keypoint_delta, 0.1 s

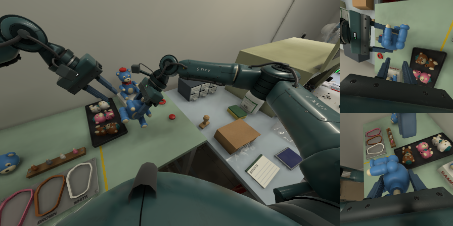R -135 306 322, -65 70 -29, -42 -2 91, 62. L -214 237 328, 43 88 20, -80 48 -36, 33. Base. Camera 451, 0 71 71, 100 0 0

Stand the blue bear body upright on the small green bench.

R501491468548541532553540513 L498488499500499500500499500 B500500500
